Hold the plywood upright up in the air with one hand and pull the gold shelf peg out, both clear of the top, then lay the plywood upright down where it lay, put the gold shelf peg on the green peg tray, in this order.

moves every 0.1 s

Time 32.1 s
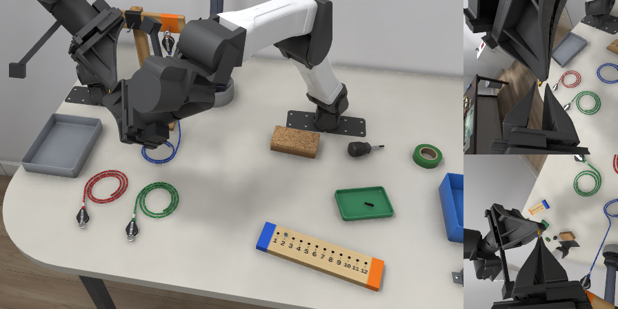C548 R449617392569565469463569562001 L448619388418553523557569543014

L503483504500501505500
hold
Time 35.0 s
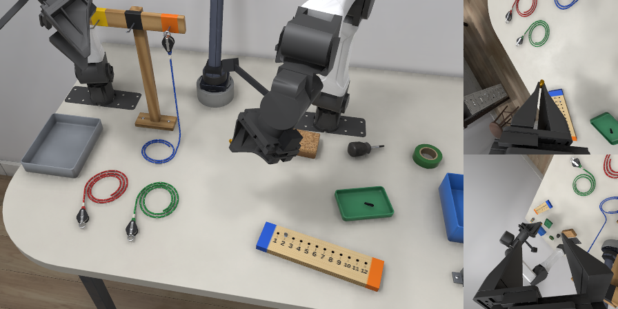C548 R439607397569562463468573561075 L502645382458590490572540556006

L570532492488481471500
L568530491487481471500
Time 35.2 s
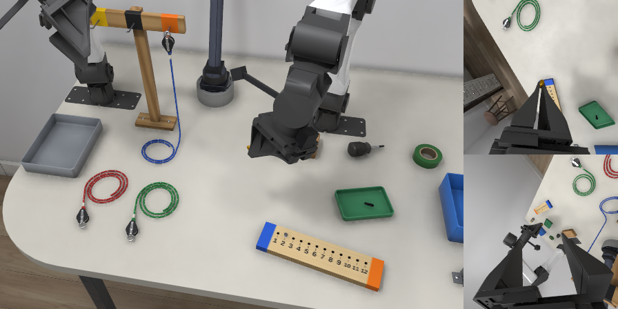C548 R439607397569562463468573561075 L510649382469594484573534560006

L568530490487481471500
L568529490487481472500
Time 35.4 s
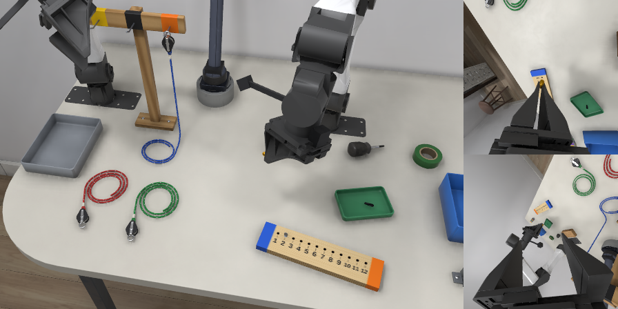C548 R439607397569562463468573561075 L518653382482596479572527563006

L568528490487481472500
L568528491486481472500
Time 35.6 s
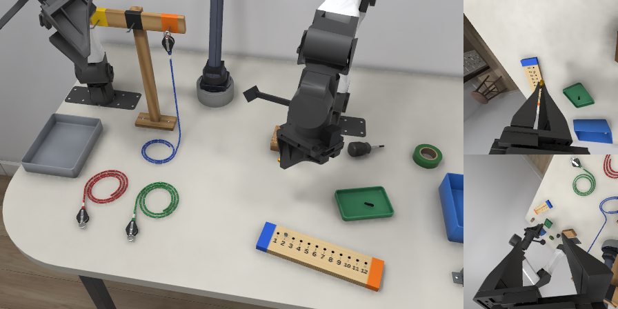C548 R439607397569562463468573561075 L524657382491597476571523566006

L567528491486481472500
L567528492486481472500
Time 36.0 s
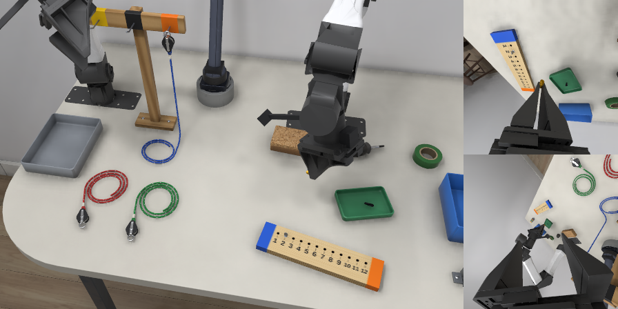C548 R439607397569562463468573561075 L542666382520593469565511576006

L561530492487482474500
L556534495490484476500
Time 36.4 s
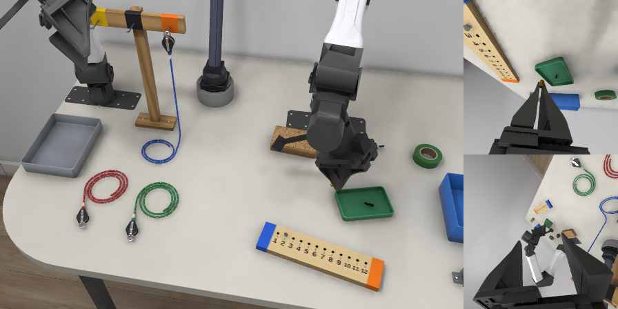C548 R439607397569562463468573561075 L554675383540586468557503582006

L528527502497492487500
L519519500
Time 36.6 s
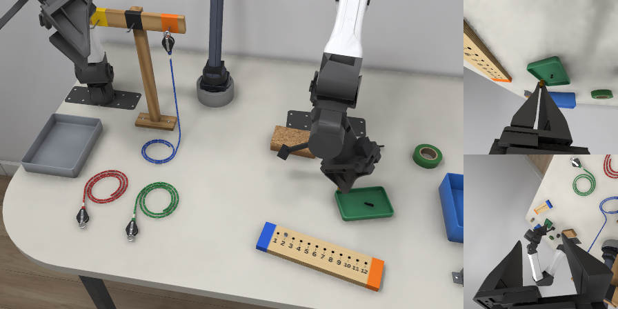C548 R439607397569562463468573561075 L559680384549582470553499585006

hold
hold
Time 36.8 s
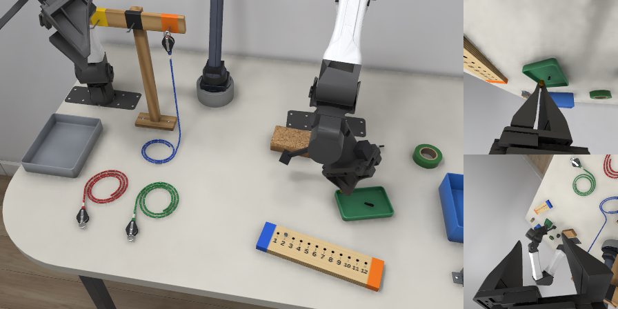C548 R439607397569562463468573561075 L561682385551581470552498585006

hold
L505503498499498498500
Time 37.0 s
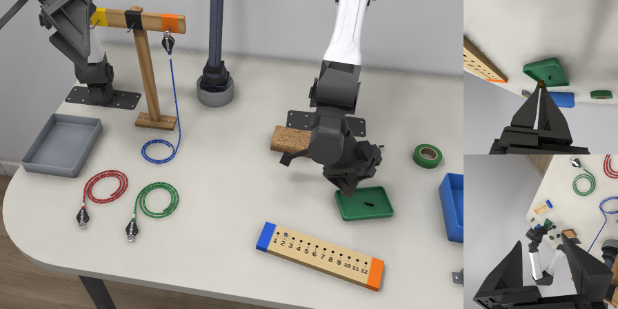C548 R439607397569562463468573561075 L561682384552580469552499585006

hold
hold
L507507496499499500500
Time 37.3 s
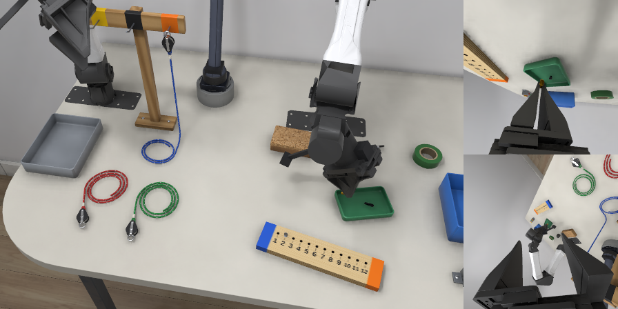C548 R439607397569562463468573561075 L561682384552580469552499585006

L509510493498501501500
L510518494499501501500
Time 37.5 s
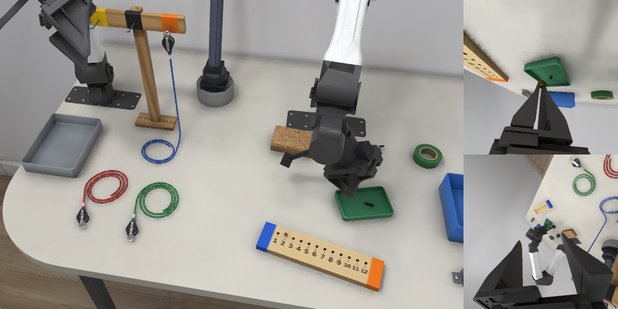C548 R439607397569562463468573561075 L562682383552580469552500586006

L509526499502502501500
L505528502503502501500
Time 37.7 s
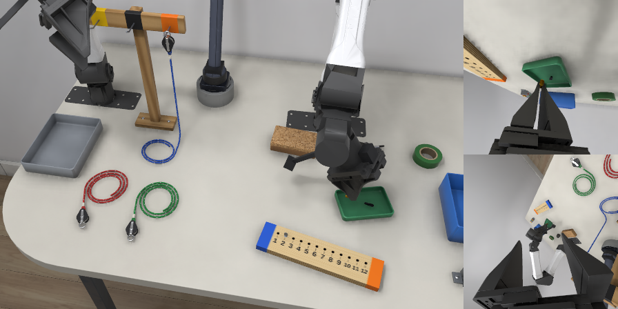C548 R439607397569562463468573561075 L564684383552579468551501586006

L502527504504502501500
L501521504
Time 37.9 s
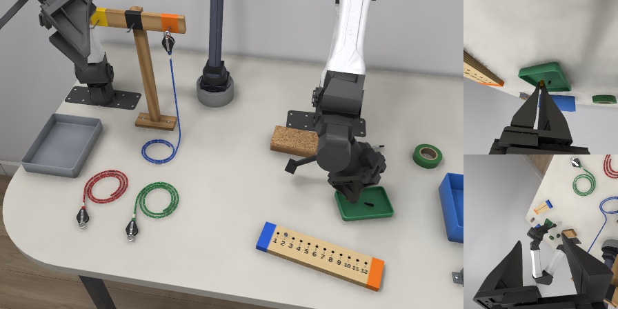C548 R439607397569562463468573561075 L564687383552580470552499586006

L500514502502501501510
L500509501501501501509
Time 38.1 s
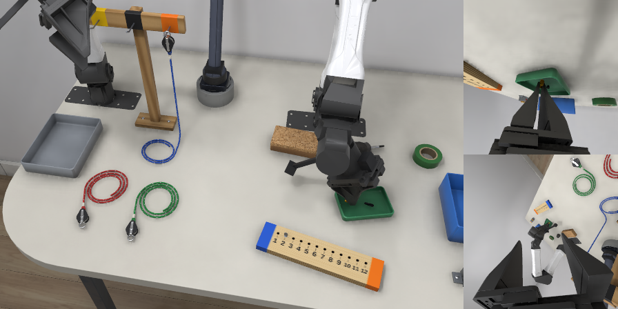C548 R439607397569562463468573561075 L565689384552580470552498585012

L500507500
hold
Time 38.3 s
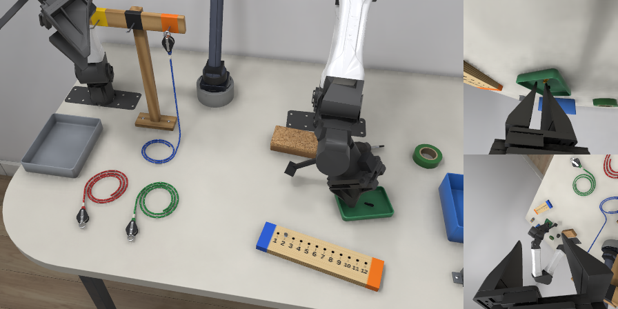C548 R439607397569562463468573561075 L564689384552580470552498585015

hold
hold
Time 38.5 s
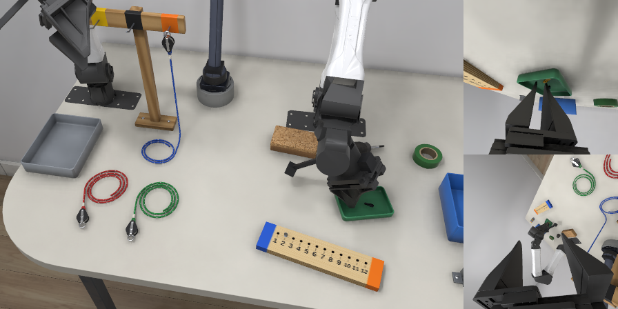C548 R439607397569562463468573561075 L564689383552580469552499585015

hold
L501494505502499501500
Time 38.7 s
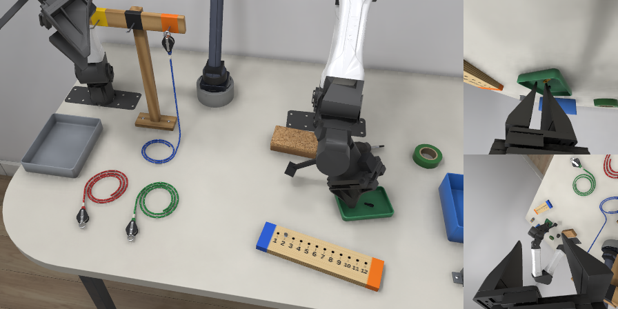C548 R439607397569562463468573561075 L564689383552580469552499585015

L501482507
L501467512503498500500
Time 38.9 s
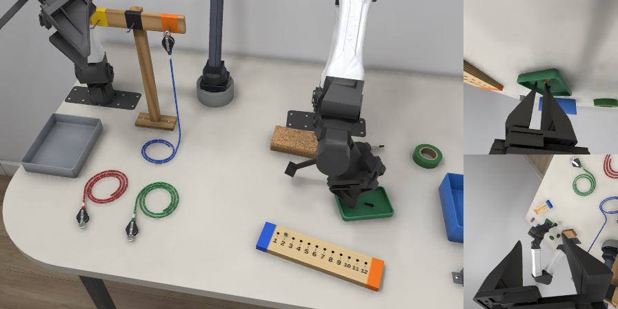C548 R439607397569562463468573561075 L565689384552580470552498585015

L499451515503498498500
L495436513500497498500
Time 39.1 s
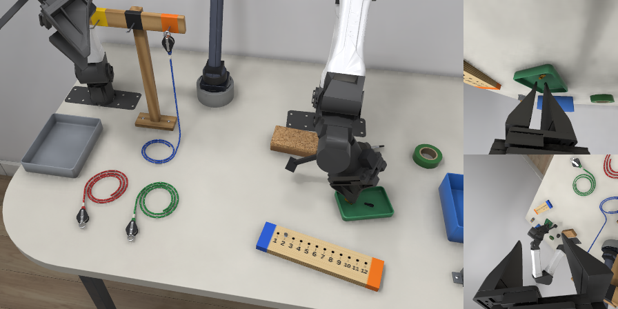C548 R439607397569562463468573561075 L565686385552580471552496585015

L490429513499497498531
L487431514499498498500
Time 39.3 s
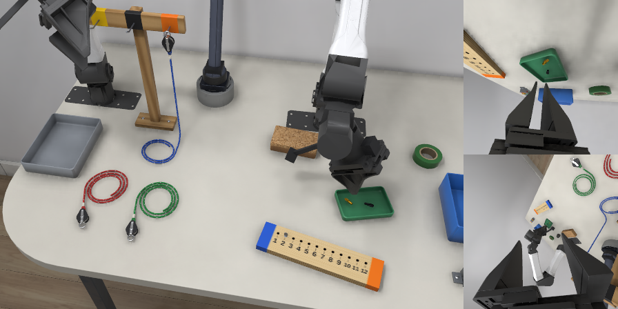C548 R439607397569562463468573561075 L564679385552580470552498586015

L487435513499499498540
L489446510499499498535
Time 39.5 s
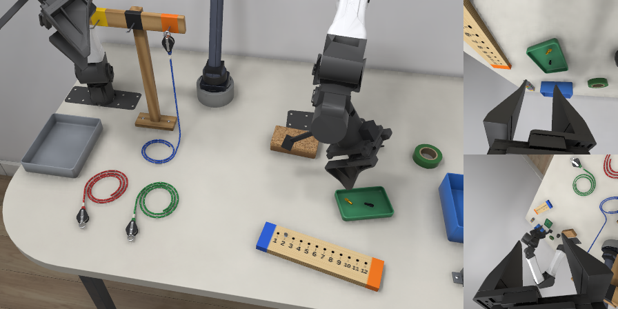C548 R439607397569562463468573561075 L560668385551580468552501585059

L492458508499499499500
L496472507
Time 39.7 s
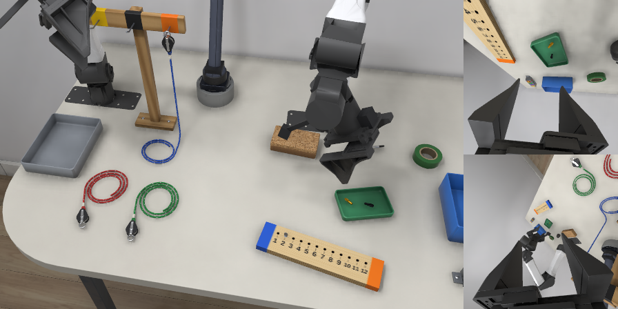C548 R439607397569562463468573561075 L558662385551579467552502585075

hold
L501490505500499498500
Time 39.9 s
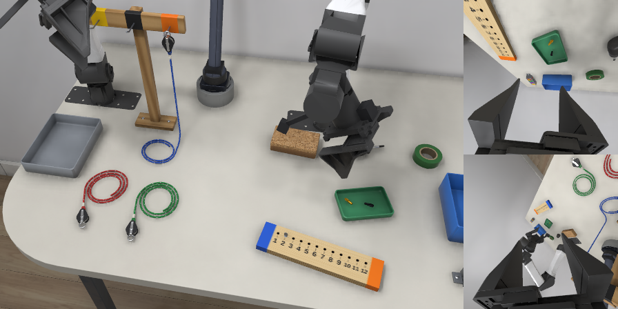C548 R439607397569562463468573561075 L558659386551580468552501585075

hold
hold
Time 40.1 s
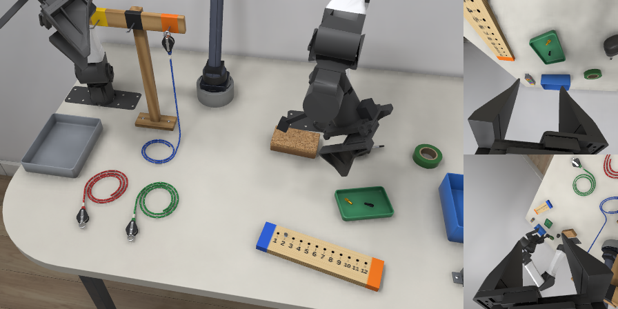C548 R439607397569562463468573561075 L558659387552580469552500585075

hold
hold
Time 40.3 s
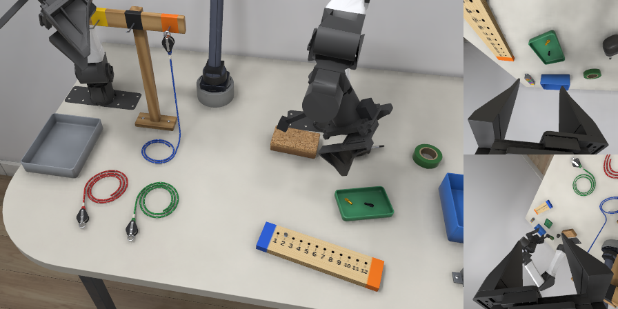C548 R439607397569562463468573561075 L558659387552580469552499585075

hold
hold
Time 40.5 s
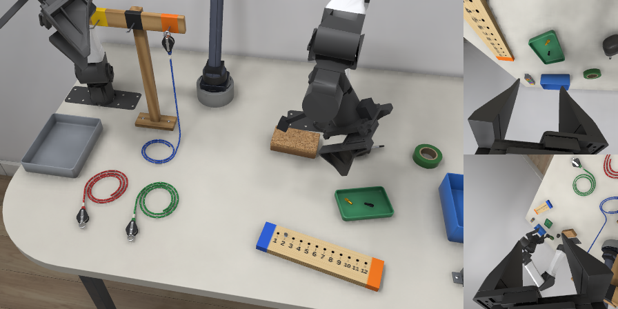C548 R439606397569562463468573561075 L558659387552580469552499585075

hold
hold
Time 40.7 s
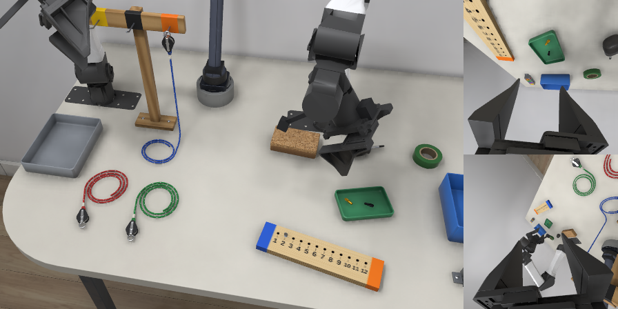C548 R439606397569562463468573561075 L558659387552580469552499585075

hold
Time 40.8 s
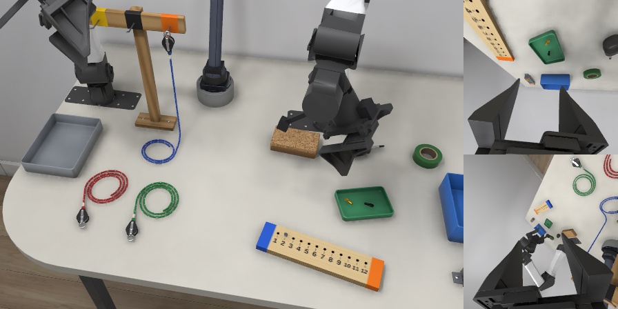C548 R439606397569562463468573561075 L558659387552580469552499585075

hold
hold
hold
hold
hold
hold
hold
hold
hold
hold
hold
hold
hold
hold
hold
hold
hold
hold
hold
hold
hold
hold
hold
hold
hold
hold
hold
hold
hold
hold
hold
hold
hold
hold
hold
hold
hold
hold
hold
hold
hold
hold
hold
hold
R501495504
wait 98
done
